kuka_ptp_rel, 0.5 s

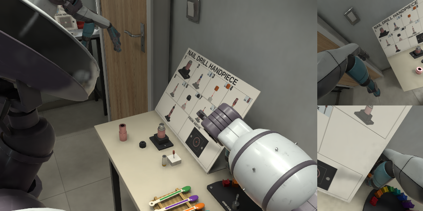R joints 115 31 -83 115 44 -94 92, 727 24 22, 2 7 -100, 98 -18 1, 23, tips 22 36 153, 34 79 155, 9 80 155. L joints 34 73 47 117 82 -102 15, 525 579 278, 0 0 -100, -100 0 0, 119, tips 21 13 152, 30 -130 154, 6 -130 154. Torso joints 279. Camera 155 -376 628, 48 72 -51, 84 -55 1

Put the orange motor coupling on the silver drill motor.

R: GRIP(11.0)
R: SET_thumb({thumb_x 0.7, thumb_y 4.7, thumb_z -0.8})
R: SET_index({index_x -0.9, index_y -8.3, index_z -0.7})
R: SET_middle({middle_x 0.0, middle_y -6.0, middle_z -1.0})
L: PTP_REL {A1 -0.01, A2 0.03, A3 -0.06, A4 -0.03, A5 0.00, A6 0.05, A7 0.01}
